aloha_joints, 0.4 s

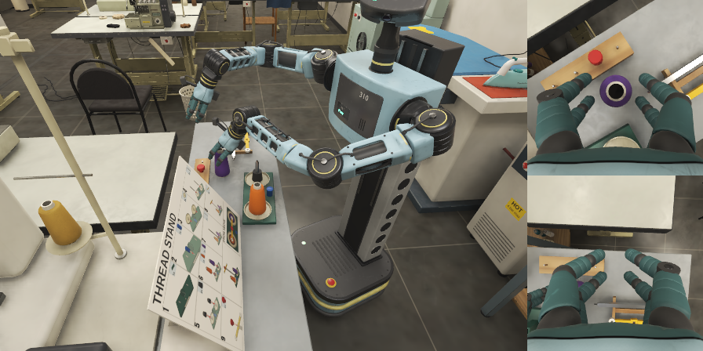R joints 71 73 -62 108 65 -83 140, 542 -380 191, 46 -14 -88, -29 -96 0, 25, tips 18 -21 131, 19 21 131, -19 21 131, -19 -20 131. L joints 65 -13 -73 67 47 -69 111, 494 -228 96, 31 -43 -85, -80 -60 1, 62, tips 19 39 131, 19 -39 131, -19 -39 131, -19 39 131. Torso joints 622. Base. Camera 725 631 754, -32 -68 -66, -91 42 1
[1.137, -0.223, -1.268, 1.165, 0.828, -1.211, 1.934, 0.55, 0.019, 0.039, 0.131, 0.019, -0.039, 0.131, -0.019, -0.039, 0.131, -0.019, 0.039, 0.131, 1.238, 1.266, -1.079, 1.887, 1.140, -1.443, 2.448, 0.23, 0.018, -0.021, 0.131, 0.019, 0.021, 0.131, -0.019, 0.021, 0.131, -0.019, -0.020, 0.131, 0.622, 0.000, 0.000, 0.000]

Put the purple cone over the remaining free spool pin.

[1.116, -0.222, -1.279, 1.151, 0.814, -1.187, 1.928, 0.53, 0.019, 0.036, 0.131, 0.019, -0.036, 0.131, -0.019, -0.036, 0.131, -0.019, 0.036, 0.131, 1.237, 1.266, -1.079, 1.888, 1.140, -1.442, 2.448, 0.22, 0.018, -0.021, 0.131, 0.019, 0.021, 0.131, -0.019, 0.021, 0.131, -0.019, -0.021, 0.131, 0.622, 0.000, 0.000, 0.000]
